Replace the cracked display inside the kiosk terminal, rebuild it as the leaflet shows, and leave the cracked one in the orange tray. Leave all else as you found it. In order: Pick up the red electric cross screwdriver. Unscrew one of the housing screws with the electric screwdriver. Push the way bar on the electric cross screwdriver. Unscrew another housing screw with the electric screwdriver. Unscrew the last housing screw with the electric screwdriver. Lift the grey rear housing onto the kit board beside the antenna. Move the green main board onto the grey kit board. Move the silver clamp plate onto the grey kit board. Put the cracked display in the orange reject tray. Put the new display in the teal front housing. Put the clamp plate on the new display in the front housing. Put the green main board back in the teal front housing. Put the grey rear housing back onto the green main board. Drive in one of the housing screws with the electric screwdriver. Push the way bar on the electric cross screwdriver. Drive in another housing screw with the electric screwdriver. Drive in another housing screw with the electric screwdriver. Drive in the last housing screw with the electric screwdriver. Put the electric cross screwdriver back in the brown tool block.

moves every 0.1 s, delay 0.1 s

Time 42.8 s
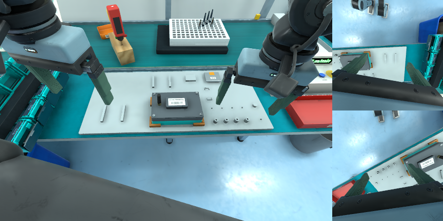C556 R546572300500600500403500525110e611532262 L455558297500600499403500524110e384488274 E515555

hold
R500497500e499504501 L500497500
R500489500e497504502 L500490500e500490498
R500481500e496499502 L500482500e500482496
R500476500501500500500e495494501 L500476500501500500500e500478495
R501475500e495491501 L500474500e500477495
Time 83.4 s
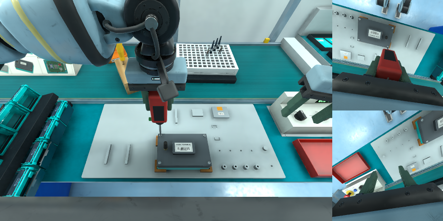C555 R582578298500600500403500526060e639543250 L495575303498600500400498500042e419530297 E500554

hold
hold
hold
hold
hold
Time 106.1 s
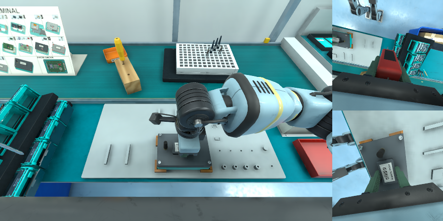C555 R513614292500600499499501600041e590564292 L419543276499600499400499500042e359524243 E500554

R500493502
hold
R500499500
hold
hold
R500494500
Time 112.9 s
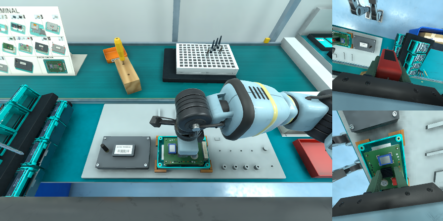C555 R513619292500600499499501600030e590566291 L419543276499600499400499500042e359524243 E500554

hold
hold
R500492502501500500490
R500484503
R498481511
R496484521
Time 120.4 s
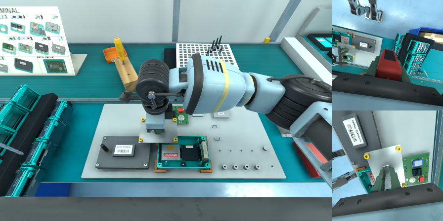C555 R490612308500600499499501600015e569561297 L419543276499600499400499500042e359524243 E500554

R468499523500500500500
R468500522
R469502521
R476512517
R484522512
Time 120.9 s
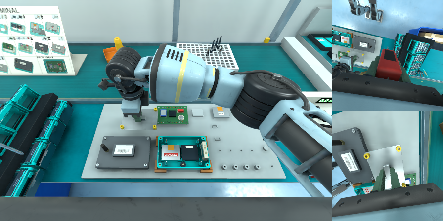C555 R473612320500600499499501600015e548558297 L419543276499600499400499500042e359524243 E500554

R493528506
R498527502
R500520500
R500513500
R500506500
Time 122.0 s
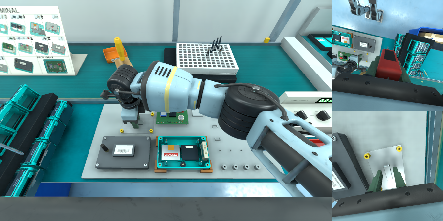C555 R470626322500600500499500600027e542564294 L419543276499600499400499500042e359524243 E500554

R500496500
R500490500
R501480500
R501468500
R508464494500500500539
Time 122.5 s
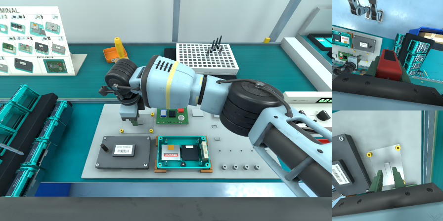C555 R470621322500600500499500600027e542562295 L419543276499600499400499500042e359524243 E500554

R519470483
R529482474
R535492470
R537498467
R538500466
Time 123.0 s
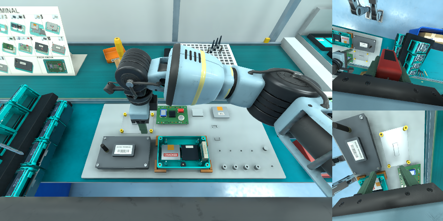C555 R481608312500600500499500600066e558558298 L419543276499600499400499500042e359524243 E500554

R537501467
R536502468
R531505472
R522510480
R512510489
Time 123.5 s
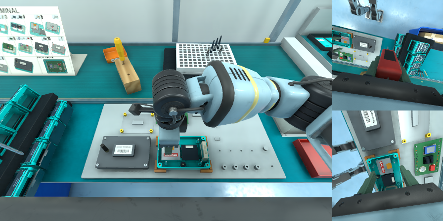C555 R501609295500600500499500600066e578561296 L419543276499600499400499500042e359524243 E500554

R504505496500500500500
hold
hold
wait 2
R500510500
R500520500
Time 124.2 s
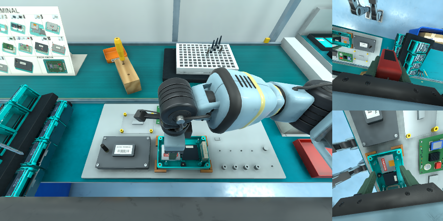C555 R504611292500600499499501600066e581562295 L419543276499600499400499500042e359524243 E500554

R500523500500501500500
R500521501
R500518500
R500515500
R500509500
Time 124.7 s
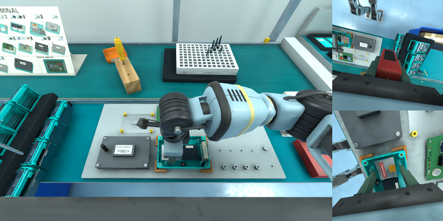C555 R504622292500600499500501600066e581568293 L419543276499600499400499500042e359524243 E500554

hold
hold
R500499500500500500481
hold
hold
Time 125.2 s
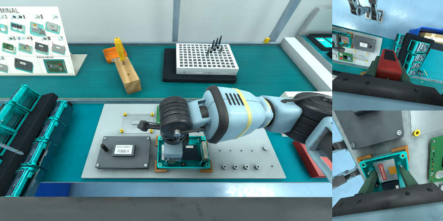C555 R504624292500600499500501600057e581569292 L419543276499600499400499500042e359524243 E500554

hold
hold
hold
R500491502501500500490
R500482502
R500478502
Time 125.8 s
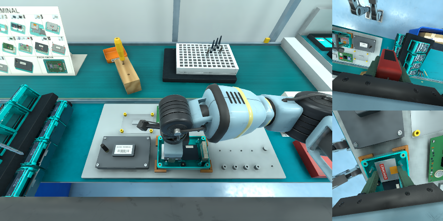C555 R504623292500600499500501600053e581569293 L419543276499600499400499500042e359524243 E500554

R501477500
R500469499
R502461499
R509457500499498500500e506472505
R517458500499496500500e516462503
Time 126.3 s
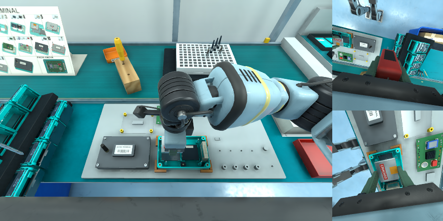C555 R504605292500600500500500600053e581561295 L419543276499600499400499500042e359524243 E500554

R528463500500495500500e526467497
R536470500500493499500e535477491
R541476500500492499500
R544478501500491499500
R544479500500491500500e543478478
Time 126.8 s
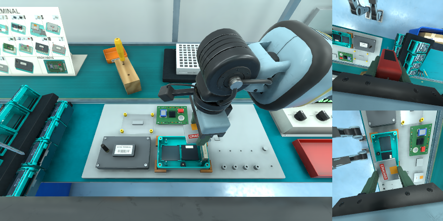C555 R522588293500600500487500599053e596546292 L419543276499600499400499500042e359524243 E500554

R544478500500491500500e541477475
R544478500500491499500e538484473
R543479501499492499500e534489472
R542480501500492499500
R540481500500492500500
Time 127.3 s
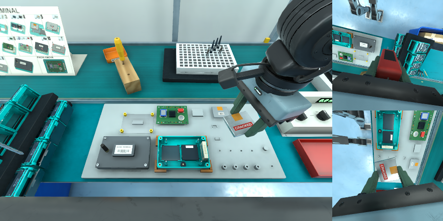C555 R546575293500600499471501596053e618537278 L419543276499600500400499500042e359524243 E500554

R533484500500493500500
R525488500500495499500
R513493500
hold
R500500500
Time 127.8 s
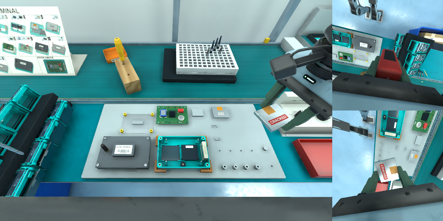C555 R559569293500600500462501593053e629536267 L419543276499600499400499500042e359524243 E500554

hold
hold
B501500505
B504501513
B507502523
B509502531
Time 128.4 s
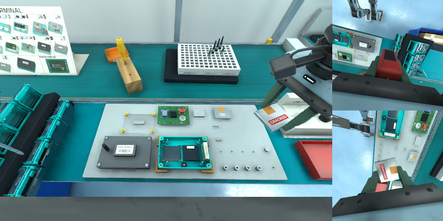C555 R559569293501600500462501593053e628536267 L419543276499600500400499500042e359524244 E500554

B512502540
B514503548
B516504555
B518505562
B520506567
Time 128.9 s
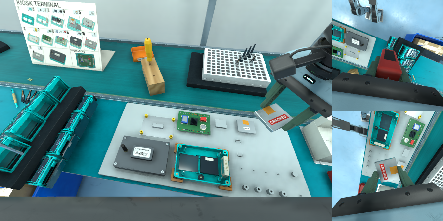C555 R559569293501600499462501593053e627536271 L419543276499600500400499500042e358524241 E500554

B521506572
B522506576
R500500500 B522506578
B523506580
B523506580
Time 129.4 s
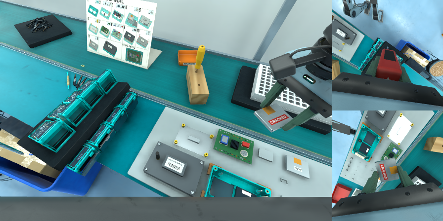C555 R559569293501600499462501593053e628536267 L419543276499600499400499500042e359524243 E500554

B523506580
B523506578
L500499499 B522506576
B520506571
B519505566
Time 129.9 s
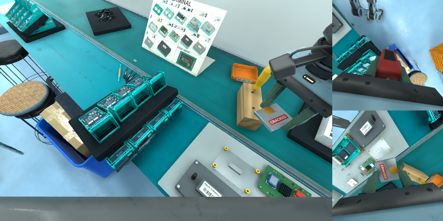C555 R559569293501600499462501593053e629536267 L419543276499600499400499500042e359524243 E500554

B518505561
B516504555
B514503547
B511502538
B508502530
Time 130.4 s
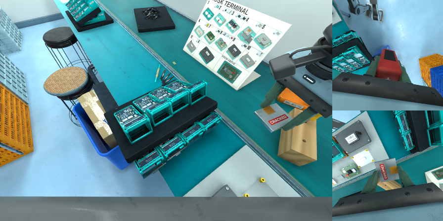C555 R559569293501600499462501593053e629536267 L419543276499600499400499500042e359524243 E500554

B506502521
B504501512
hold
hold
hold
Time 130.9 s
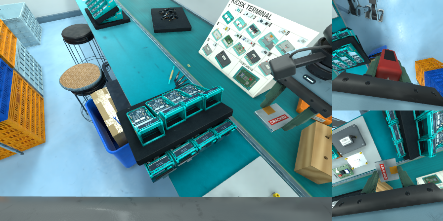C555 R560569293501600499462501593053e629536266 L419543276499600499400499500042e359524243 E500554

hold
hold
hold
hold
R514499500500503501500
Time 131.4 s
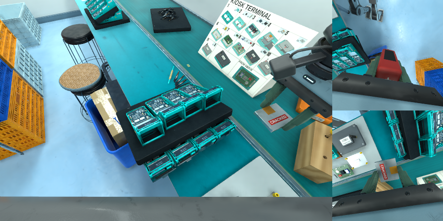C555 R559569293501600499462501593053e629536267 L419543276499600499400499500042e359524243 E500554

R529498501501507502500
R541497501501509504500
R548496501502510504500
R551496501502511504500
R551496502501512504500
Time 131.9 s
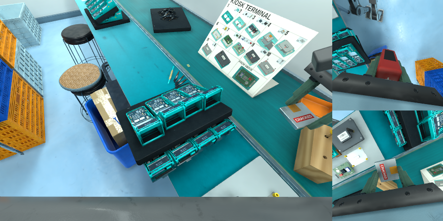C555 R573568294496600501472498596053e638537250 L419543276499600499400499500042e359524243 E500554

R551496502501512504500
R552496502501512504500
R552495501502512504500
R552495501502512504500
R552496502502511504500
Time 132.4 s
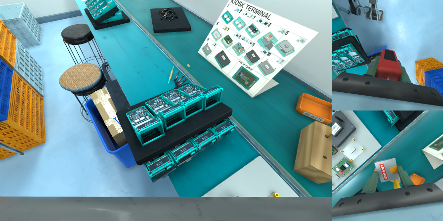C555 R602566295488599505495495600053e645538227 L419543276499600499400499500042e359524243 E500554

R552496503501511504500
R552496502501512504500
R552496502501512504500
R552496502502512504500
R551497503502512504500
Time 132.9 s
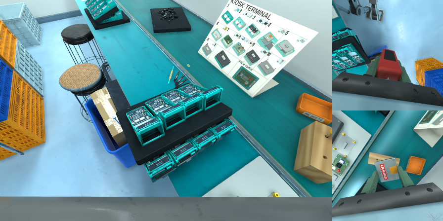C555 R634564296481598512520492598053e646537217 L419543276499600499400499500042e359524243 E500554

R551499506502513504500
R548505511502514505500
R539517520502517506500
R528528529502518506500
R514535535502518506500
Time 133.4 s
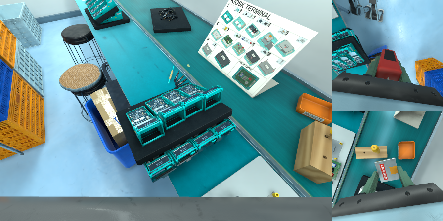C555 R660566301476595521546493588053e646538221 L419543276499600499400499500042e359524243 E500554

R502539537502517506500
R497541538502517506500
R495541538502516506500e497507519
R495541537503516506500e496506520
R496538536503515505500
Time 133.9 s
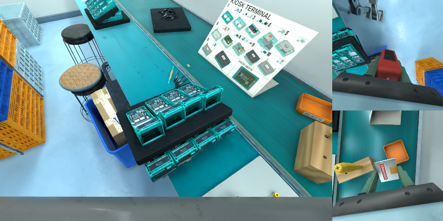C555 R663587320474591531572497569053e644542233 L419543276499600499400499500042e359524243 E500554

R496532530502513504500
R496524522501510504500
R496513512
hold
R499500501
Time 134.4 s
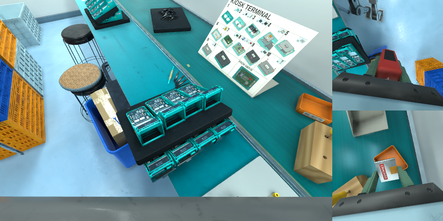C555 R662602333475588539585501553053e641546242 L419543276499600499400499500042e359524243 E500554

hold
hold
hold
R499511506
R498523512
R497529515500501500500
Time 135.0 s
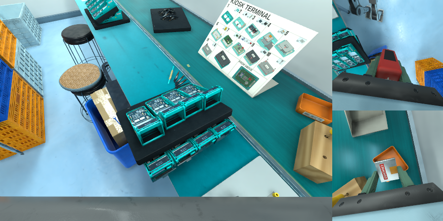C555 R662604334475588540585501553053e641547244 L419543276499600499400499500042e359524243 E500554

R499528513
R500525509
R499522505
R500521502
R500519500
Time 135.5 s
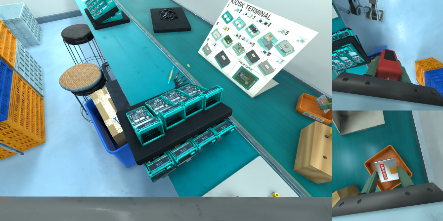C555 R661618340475588540585501552053e636554253 L419543276499600499400499500042e359524243 E500554

R500514500
R500510500
R500505500
hold
hold
R500502500500500500508
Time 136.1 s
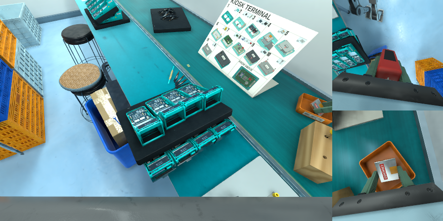C555 R661625340475588540585500552053e635557255 L419543276499600499400499500042e359524243 E500554

hold
hold
hold
R500503500500500500508
R499505501
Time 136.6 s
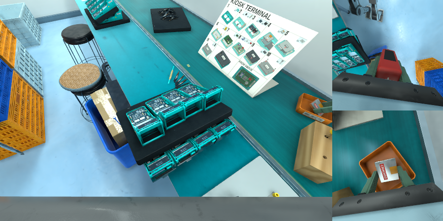C555 R661625340475588540585500552054e635557255 L419543276499600499400499500042e359524243 E500554

R499506502
R499506502
R499504501
hold
hold
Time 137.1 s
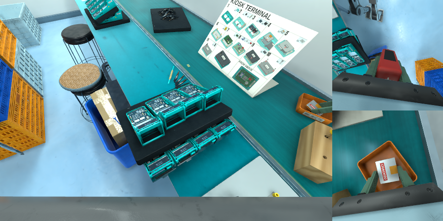C555 R660627341475588540585500552054e634558256 L419543276499600499400499500042e359524243 E500554

R500501500500500501514
R500501500500500501511
hold
hold
R500498500
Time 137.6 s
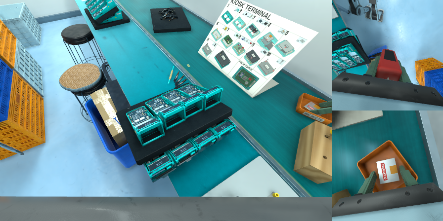C555 R660628341475588540585501552065e633558257 L419543276499600499400499500042e359524243 E500554

R500489500
R501479499
R502473497
R502471496
R505465491500499500500
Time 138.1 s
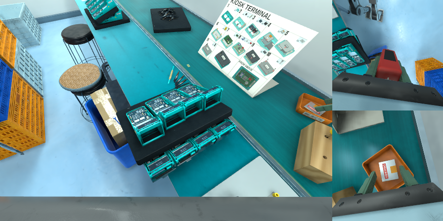C555 R661620340475588540585501552065e636555254 L419543276499600499400499500042e359524243 E500554

R508459485500498499500
R507456477499495498500
R505456472499492497500
R503458467499488496500
R501460464498485495500
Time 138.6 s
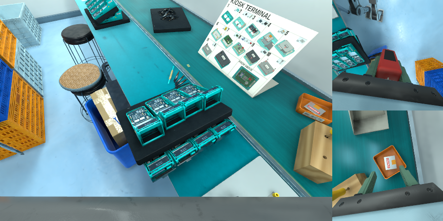C555 R663601332475589538582499557065e642546242 L419543276499600499400499500042e359524243 E500554

R501461463498484494500
R501461463498484494500
R500461463498484495500
R496461464497483495505
R486464466497482494500
